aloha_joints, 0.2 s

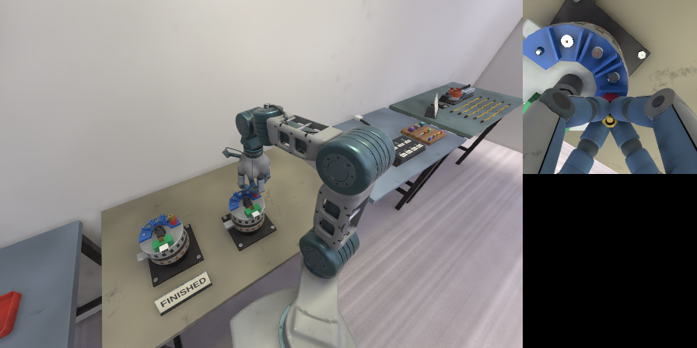R joints 34 -57 -3 109 0 74 103, 482 31 182, 0 0 -100, 17 -98 0, 7, tips 0 -13 157, 13 0 157, 0 13 157, -13 0 156. Torso joints 515. Base. Camera 20 141 692, 70 -21 -68, -28 -96 0
[0.587, -0.993, -0.044, 1.899, 0.002, 1.288, 1.800, 0.04, 0.000, -0.013, 0.157, 0.013, 0.000, 0.157, 0.000, 0.013, 0.157, -0.013, 0.000, 0.156, 0.515, 0.000, 0.000, 0.000]

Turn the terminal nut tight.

[0.548, -0.939, -0.066, 1.919, -0.001, 1.290, 2.312, 0.00, 0.000, 0.014, 0.138, -0.025, 0.000, 0.126, 0.000, -0.026, 0.124, 0.024, 0.000, 0.127, 0.515, 0.000, 0.000, 0.000]
